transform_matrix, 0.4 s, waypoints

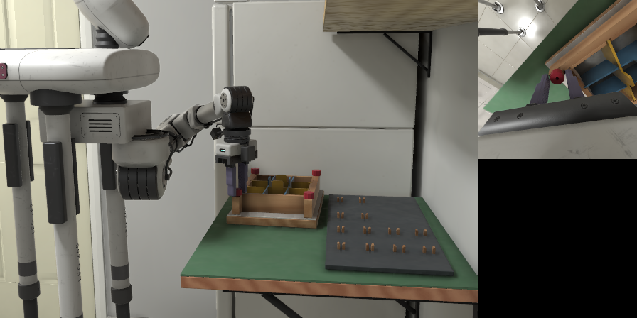R 453 97 968, 0 0 -100, 50 87 0, 32. Base. Camera 654 -1289 1303, -14 97 -18, 99 14 -1
matrix: -0.867 0.498 0.001 0.453 0.498 0.867 -0.001 0.097 -0.001 0.000 -1.000 0.968; gripper: 0.032
base: 0.000 0.000 0.000

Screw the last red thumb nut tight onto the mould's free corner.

matrix: -0.976 -0.217 0.000 0.453 -0.217 0.976 0.001 0.098 0.000 0.001 -1.000 0.968
